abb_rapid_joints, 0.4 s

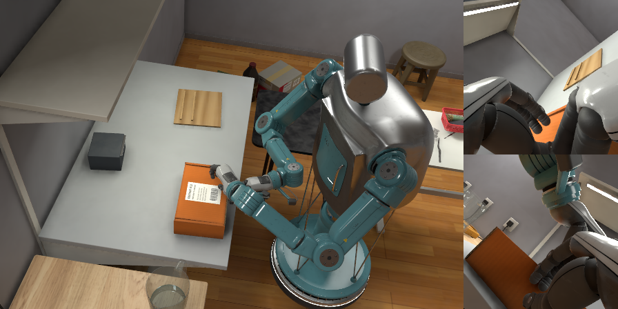R joints 49 8 -83 108 -45 -87 77, 505 57 851, 73 6 -68, 68 6 73, 14, tips 15 32 125, 21 61 126, 4 62 126. L joints 53 20 -34 96 78 -60 -36, 552 -3 896, 15 -48 -86, -24 83 -50, 23, tips 15 -28 124, 21 -67 125, 4 -66 125. Torso joints 212. Base. Camera 862 918 2054, -24 -65 -73, -96 25 10
T_ROB_R: MoveAbsJ [49.4,7.8,-83.2,108.2,-44.9,-87.4,77.2], vmax, fine, tool0;
T_ROB_R: g_MoveTo 14.2;
T_ROB_R: Set_thumb [15.1,32.0,124.6];
T_ROB_R: Set_index [20.9,60.8,125.6];
T_ROB_R: Set_middle [4.1,61.6,125.5];
T_ROB_L: MoveAbsJ [52.7,20.2,-34.3,95.6,78.0,-60.1,-36.0], vmax, fine, tool0;
T_ROB_L: g_MoveTo 23.2;
T_ROB_L: Set_thumb [15.0,-28.1,124.1];
T_ROB_L: Set_index [21.3,-66.5,125.1];
T_ROB_L: Set_middle [4.3,-66.0,125.4];
Set_torso [212.3];
Set_base [0.0,0.0,0.0];

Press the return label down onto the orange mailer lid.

T_ROB_R: MoveAbsJ [49.3,7.3,-84.3,108.5,-45.3,-88.7,77.3], vmax, fine, tool0;
T_ROB_R: g_MoveTo 14.7;
T_ROB_R: Set_thumb [14.9,32.0,124.5];
T_ROB_R: Set_index [20.9,60.4,125.6];
T_ROB_R: Set_middle [3.8,63.4,125.7];
T_ROB_L: MoveAbsJ [55.7,21.5,-32.8,97.2,79.7,-63.2,-32.8], vmax, fine, tool0;
T_ROB_L: g_MoveTo 26.2;
T_ROB_L: Set_thumb [15.6,-26.1,125.0];
T_ROB_L: Set_index [21.3,-66.6,125.1];
T_ROB_L: Set_middle [3.6,-66.2,125.4];
Set_torso [213.2];
